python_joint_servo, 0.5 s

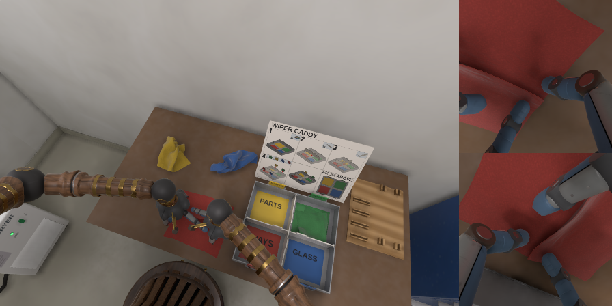R joints 70 43 -123 112 35 -85 73, 448 -164 24, 0 0 -100, 97 -25 0, 31, tips 0 -25 179, 146 0 157, 0 25 179, -146 0 157. L joints 45 44 -116 105 39 -84 61, 456 40 23, 0 1 -100, -97 24 0, 30, tips 0 25 179, 146 0 158, 0 -25 179, -144 0 160. Torso joints 590. Base. Camera 257 -259 1090, 45 15 -88, 31 -95 0
right.servo_j([1.220, 0.755, -2.154, 1.948, 0.605, -1.486, 1.281])
right.gripper.move(0.031)
right.move_thumb(0.000, -0.025, 0.179)
right.move_index(0.146, 0.000, 0.157)
right.move_middle(0.000, 0.025, 0.179)
right.move_ring(-0.146, 0.000, 0.157)
left.servo_j([0.779, 0.767, -2.022, 1.833, 0.675, -1.473, 1.057])
left.gripper.move(0.030)
left.move_thumb(0.000, 0.025, 0.179)
left.move_index(0.146, 0.000, 0.158)
left.move_middle(0.000, -0.025, 0.179)
left.move_ring(-0.144, 0.000, 0.160)
torso.move(0.590)
base.move(0.000, 0.000, 0.000)

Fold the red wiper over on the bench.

right.servo_j([1.217, 0.753, -2.159, 1.931, 0.604, -1.471, 1.269])
right.move_index(0.146, 0.000, 0.158)
right.move_middle(0.000, 0.026, 0.178)
right.move_ring(-0.146, 0.000, 0.158)
left.servo_j([0.780, 0.762, -2.027, 1.816, 0.670, -1.458, 1.050])
left.gripper.move(0.031)
left.move_middle(0.000, -0.026, 0.179)
left.move_ring(-0.147, 0.000, 0.157)
